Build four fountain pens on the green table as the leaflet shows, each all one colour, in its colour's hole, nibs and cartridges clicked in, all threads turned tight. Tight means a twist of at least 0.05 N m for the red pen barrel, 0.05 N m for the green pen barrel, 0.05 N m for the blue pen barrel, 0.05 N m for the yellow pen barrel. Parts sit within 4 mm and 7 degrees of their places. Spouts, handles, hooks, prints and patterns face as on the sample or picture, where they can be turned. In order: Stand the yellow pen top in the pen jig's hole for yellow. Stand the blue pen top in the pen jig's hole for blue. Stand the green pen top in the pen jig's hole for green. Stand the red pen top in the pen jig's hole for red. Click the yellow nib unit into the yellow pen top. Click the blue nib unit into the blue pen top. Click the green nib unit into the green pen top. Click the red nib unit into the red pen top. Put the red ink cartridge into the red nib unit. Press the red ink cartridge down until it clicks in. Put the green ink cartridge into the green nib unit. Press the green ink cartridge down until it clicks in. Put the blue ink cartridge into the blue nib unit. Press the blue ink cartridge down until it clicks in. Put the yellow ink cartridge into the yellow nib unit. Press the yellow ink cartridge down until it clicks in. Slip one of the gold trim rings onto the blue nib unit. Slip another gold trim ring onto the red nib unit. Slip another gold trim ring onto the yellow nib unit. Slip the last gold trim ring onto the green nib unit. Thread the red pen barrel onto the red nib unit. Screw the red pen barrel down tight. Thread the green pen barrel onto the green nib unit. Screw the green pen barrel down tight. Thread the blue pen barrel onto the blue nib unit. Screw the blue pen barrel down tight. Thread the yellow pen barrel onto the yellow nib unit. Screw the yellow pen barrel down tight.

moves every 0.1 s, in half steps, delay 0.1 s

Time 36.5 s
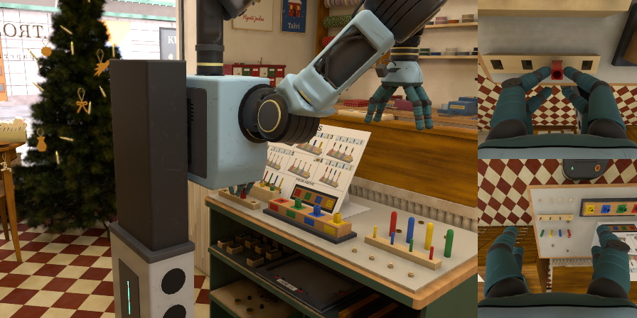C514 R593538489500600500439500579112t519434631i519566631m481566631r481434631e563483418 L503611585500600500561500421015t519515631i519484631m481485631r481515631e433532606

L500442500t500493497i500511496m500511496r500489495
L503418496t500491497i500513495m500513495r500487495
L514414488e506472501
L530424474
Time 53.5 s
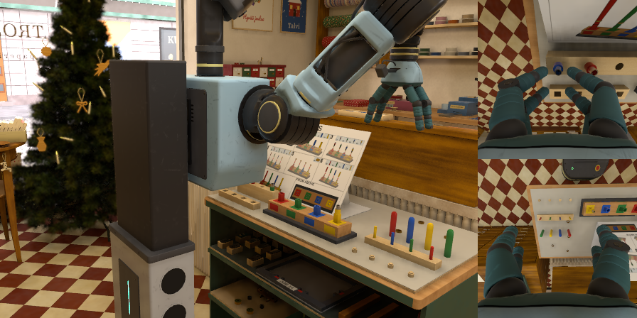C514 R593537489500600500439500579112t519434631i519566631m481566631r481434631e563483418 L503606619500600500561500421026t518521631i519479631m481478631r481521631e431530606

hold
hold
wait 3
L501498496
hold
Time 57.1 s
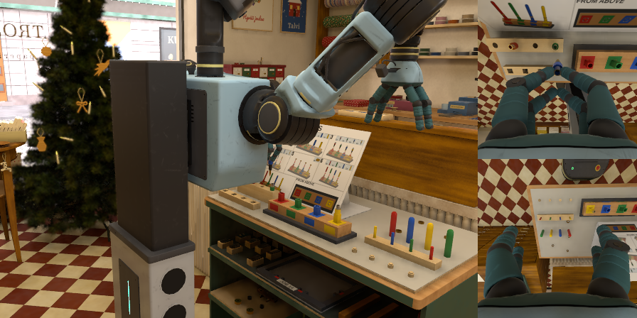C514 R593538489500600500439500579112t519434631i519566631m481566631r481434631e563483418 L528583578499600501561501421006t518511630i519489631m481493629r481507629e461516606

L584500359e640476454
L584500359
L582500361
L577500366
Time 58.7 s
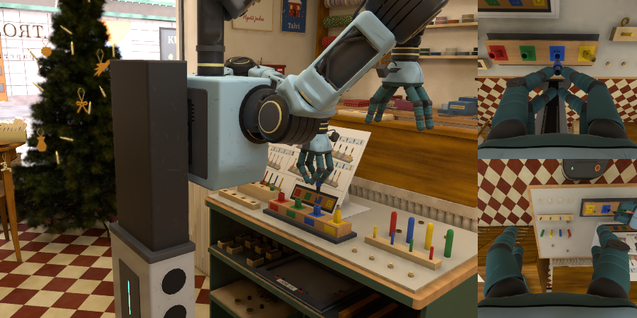C514 R593538488500600500439500579112t519434631i519566631m481566631r481434631e563483418 L555586533500600500561500421007t518512631i519489631m481492629r481508629e501515585

hold
hold
L496498501
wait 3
L498512502i500505498m500501500r500499500
L498526502t500496498i500507497m500503499r500498499
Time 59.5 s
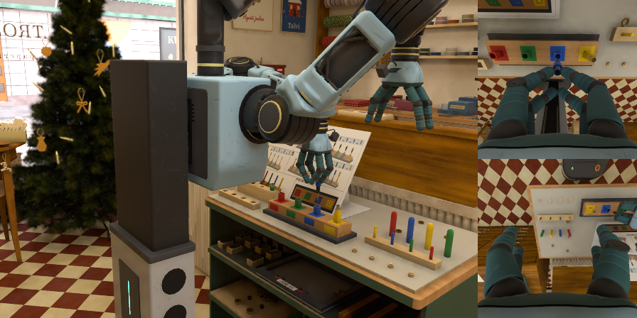C514 R593538488500600500439500579112t519434631i519566631m481566631r481434631e563483418 L555586534500600500561500421007t518512631i519489631m481492629r481508629e501515586

L498542502t500495498r500497499
L498550500i500507497m500503499
L496556501
L496556499
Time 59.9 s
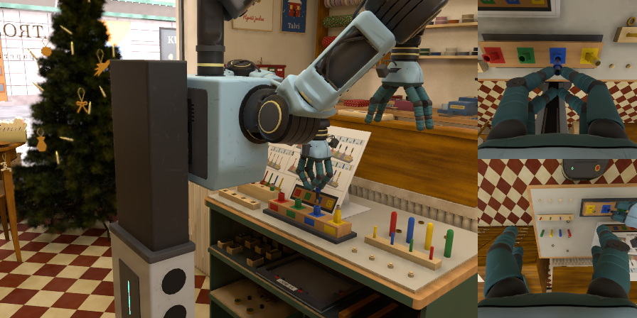C514 R593538488500600500439500579112t519434631i519566631m481566631r481434631e563483418 L555592534500600500561500421006t518511631i519489631m481493629r481507629e502518585

L496548501
L498538500500500500500e507512495
L498530502
L498524500
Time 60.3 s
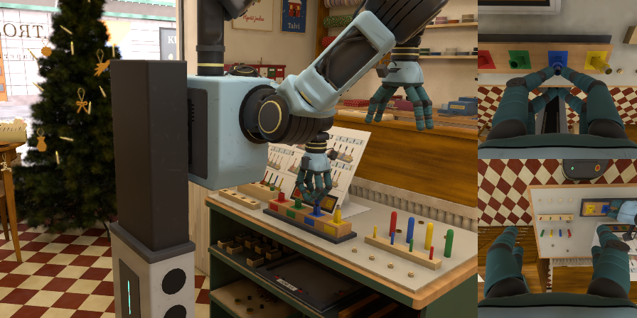C514 R593538488500600500439500579112t519434631i519566631m481566631r481434631e563483418 L555601534500600500561500421006t518511631i519489631m481493629r481507629e504522585

L496524501i500508497m500503499r500497499
L496528501
hold
hold
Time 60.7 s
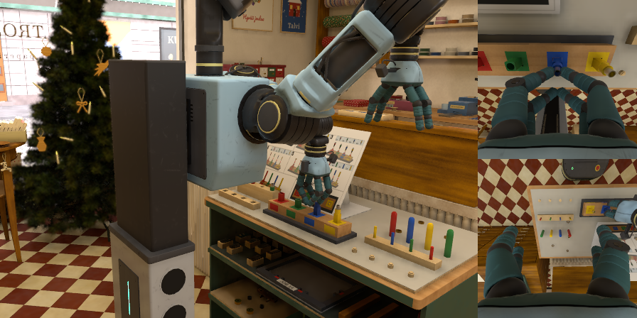C514 R592537488500600500439500579112t519434631i519566631m481566631r481434631e563483418 L555602533501600501561500421005t518511630i519489630m481493629r481507629e504522584

hold
L497510504t500498499i500504499m500502499r500498499
L497500504t500500501i500500501m500500499r500500499
L497498504t500502500i500498500m500498500r500502500
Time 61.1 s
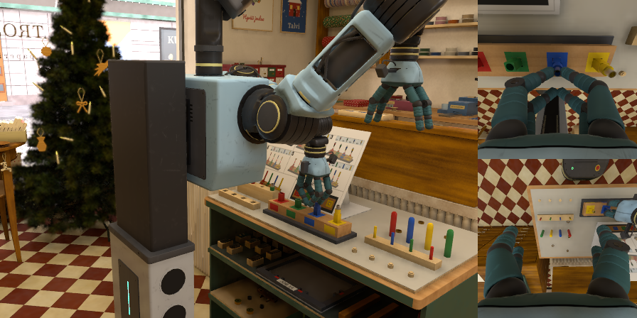C514 R593538488500600500439500579112t519434631i519566631m481566631r481434631e563483418 L555602534502600501561500421006t518511629i519489629m481493629r481507629e504522584

L498496502t500504500i500496500m500496500r500504500
L496488501t500509500i500491500m500489501r500511501
L495476503t500511501i500489501m500489501r500511501
L491462509t500507501i500492501m500490501r500510501
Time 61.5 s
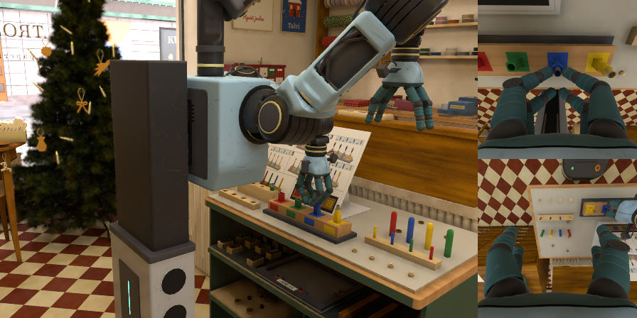C514 R593538488500600500439500579112t519434631i519566631m481566631r481434631e563483418 L555601534500600500561500421018t518517630i519483630m481487629r481513629e503521585

L485456520t500502501i500497501m500494501r500506501
L473464545
L461480573m500498501r500502501
L446494601
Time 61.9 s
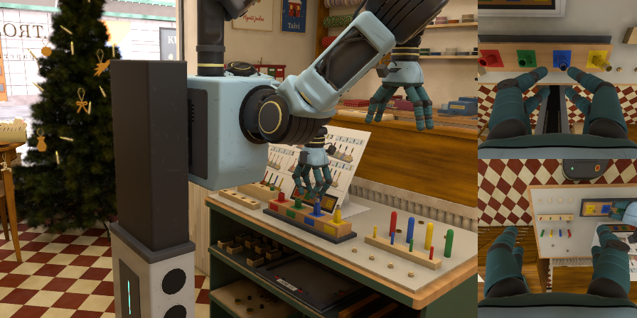C514 R593538488500600500439500579112t519434631i519566631m481566631r481434631e563483418 L553595538500600500561500421027t518522631i519478631m481480630r481521630e497518590

L436498620
L430498631
L427500635e384500559
L427500635e381502549
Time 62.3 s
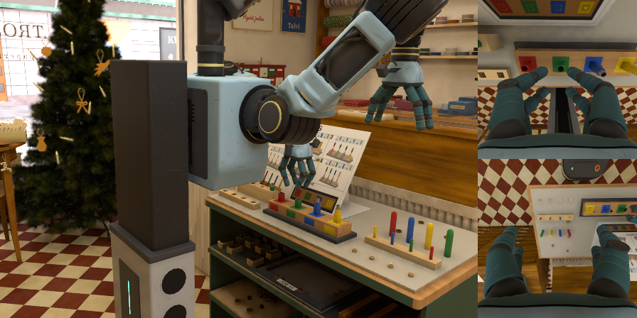C514 R593538488500600500439500579112t519434631i519566631m481566631r481434631e563483418 L543594558501600500561499421027t518521631i519478631m481479631r481522631e480518602

L429500633e385504537
L435500622
L444502603
L458516575
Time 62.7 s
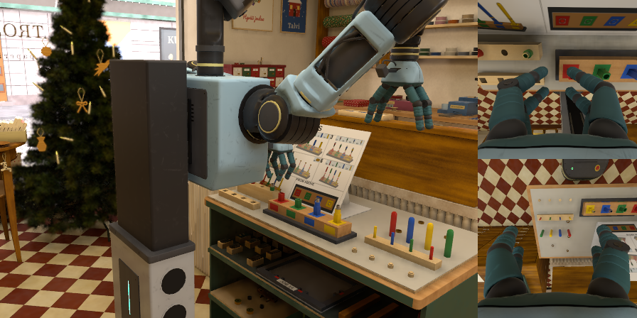C514 R593537488500600500439500579112t519434631i519566631m481566631r481434631e563483418 L532594580501600499561499421027t518521631i519478631m481479631r481522631e461519607

L473530548
L486546524
L495554509
L498548502
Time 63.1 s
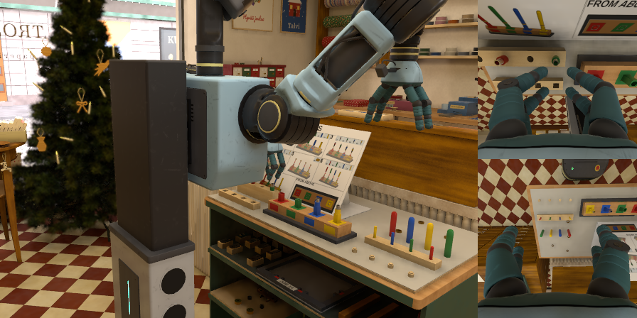C514 R593537488500600500439500579112t519434631i519566631m481566631r481434631e563483418 L527600588500600500561500421027t518521631i519478631m481479631r481522631e457523608

L498536500
L498522500
L498514500
hold
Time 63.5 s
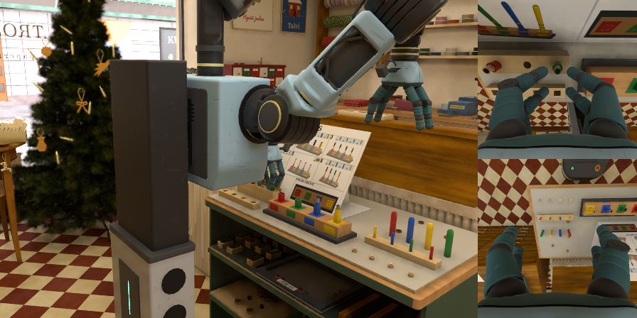C514 R593538488500600500439500579112t519434631i519566631m481566631r481434631e563483418 L527606588500600500561500421027t518521631i519478631m481479631r481522631e458524608

L498504498
hold
hold
hold
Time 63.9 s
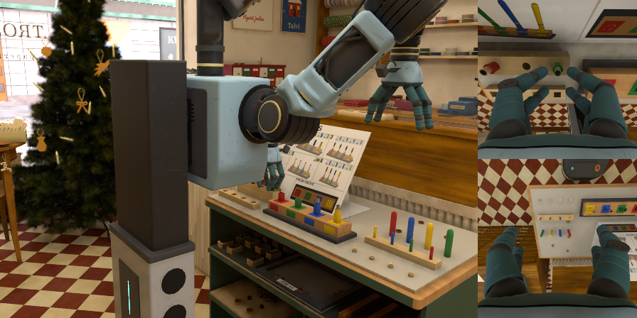C514 R593538488500600500439500579112t519434631i519566631m481566631r481434631e563483418 L527607588500600500561500421027t518521631i519478631m481479631r481522631e458525608

hold
hold
hold
L500498498
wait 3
Lt500495500i500505500m500506500r500494500
L496498499t500497500i500502500m500502500r500498500
Lt500496499i500507498m500507498r500493498
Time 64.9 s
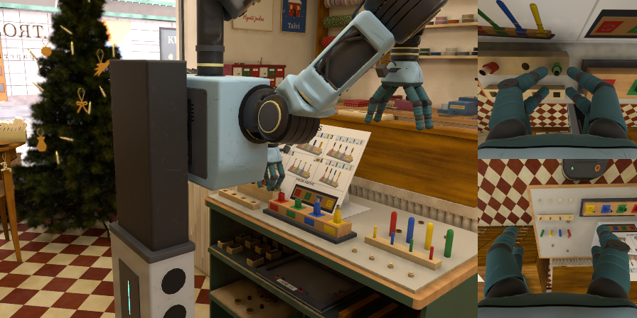C514 R593538488500600500439500579112t519434631i519566631m481566631r481434631e563483418 L528607588500600500561500421023t518519631i519480631m481481631r481519631e459525608

L498500500t500495500i500504500m500505500r500495500
hold
Li500502501m500503501r500497501
L498500498t500496500i500503500m500504500r500496500
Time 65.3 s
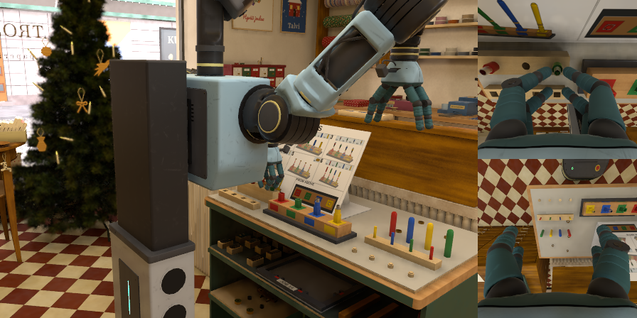C514 R593538488500600500439500579112t519434631i519566631m481566631r481434631e563483418 L527607588500600500561500421013t518514631i519485631m481486631r481514631e459525608

Li500504500
Lt500499500i500501500
L498498500t500497499i500506498m500506498r500494498
L498486500t500496498i500508497m500507497r500493497
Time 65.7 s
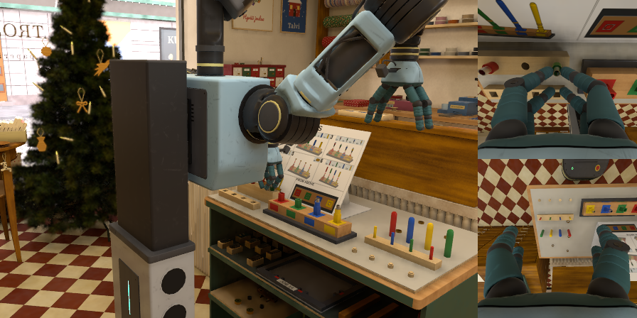C514 R593538488500600500439500579112t519434631i519566631m481566631r481434631e563483418 L527607588500600500561500421009t518512631i519486631m481489631r481511631e459525608

L498470500t500495498m500507497r500493497
L498442498t500495498
L498418498e486468496
L501400492e489460494
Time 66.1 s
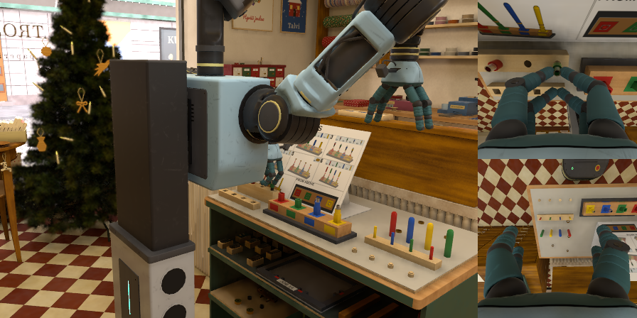C514 R593538489500600500439500579112t519434631i519566631m481566631r481434631e563483418 L527601588500600500561500421006t518511630i519488630m481493629r481507629e457522608

L505398482
L514416460
L526442435
L539470403
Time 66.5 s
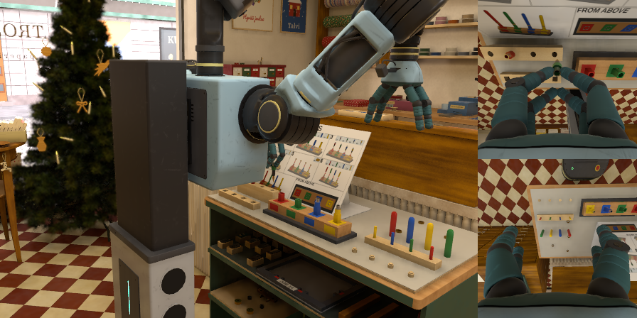C514 R593537488500600500439500579112t519434631i519566631m481566631r481434631e563483418 L529585584500600500561500421006t518511630i519488630m481493629r481507629e458516607

L551486378e599474474
L555496363e613476464
L555500363e614478456
L546502380
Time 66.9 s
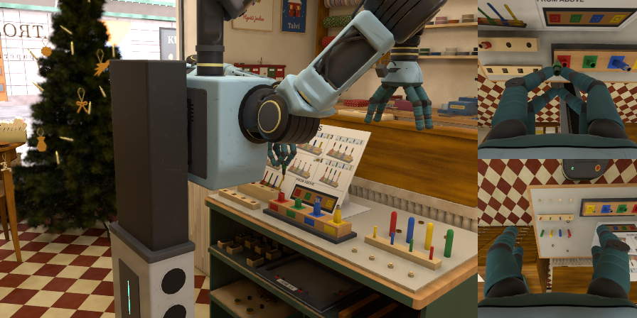C514 R593538488500600500439500579112t519434631i519566631m481566631r481434631e563483418 L537583565500600501561501421006t518511630i519488630m481493629r481507629e475512602

L534504406
L521510440
L511514469
L504514486
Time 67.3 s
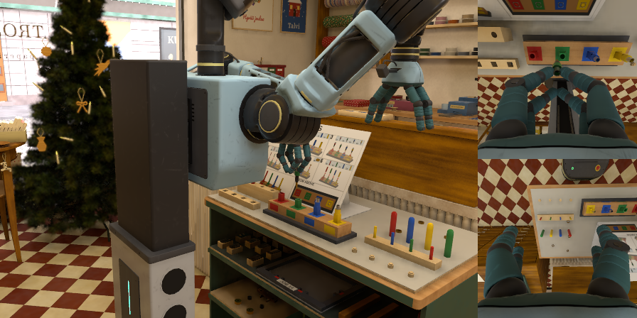C514 R593538488500600500439500579112t519434631i519566631m481566631r481434631e563483418 L543584549499600501561501421006t518511630i519488630m481493629r481507629e486511596

L499512496
L498508498
hold
hold
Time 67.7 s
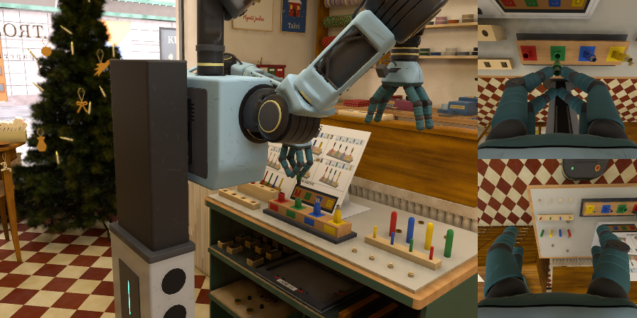C514 R593538488500600500439500579112t519434631i519566631m481566631r481434631e563483418 L544586548500600500561500421006t518511630i519488630m481493629r481507629e487512596

hold
hold
L498510500t500493498i500511496m500508497r500492497
L500520500t500491496i500515494m500511495r500489495
L500534500
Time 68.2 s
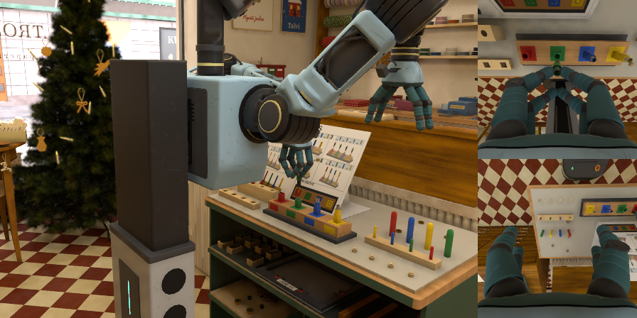C514 R593538488500600500439500579112t519434631i519566631m481566631r481434631e563483418 L544587548500600500561500421006t518510630i519488630m481494629r481506629e487513596

L500542500t500494498i500510496m500506498r500494498
L498548500t500497499i500506498m500502499r500498499
L498548500
L498546500
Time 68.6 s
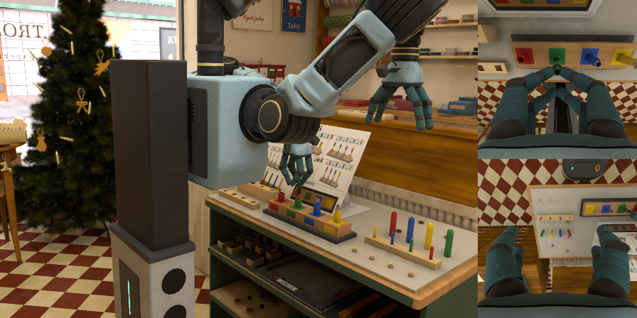C514 R593538488500600500439500579112t519434631i519566631m481566631r481434631e563483418 L544594548500600500561500421006t518510630i519488631m481494629r481506629e489516596

L498544500
L498536500
L498528500
L498522500
